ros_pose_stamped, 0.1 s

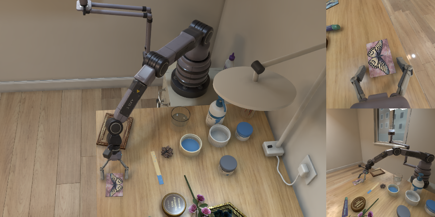R 585 -412 12, 67 -4 -74, -6 -100 1, 77. Camera 1204 -399 1232, -60 14 -79, 12 99 8
pose: {position: {x: 0.5853, y: -0.4125, z: 0.0121}, orientation: {x: 0.933, y: -0.025, z: 0.360, w: 0.013}}
gripper: {position: 0.0775}

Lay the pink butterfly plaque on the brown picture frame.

pose: {position: {x: 0.5853, y: -0.4124, z: 0.0119}, orientation: {x: 0.933, y: -0.025, z: 0.360, w: 0.013}}
gripper: {position: 0.0374}
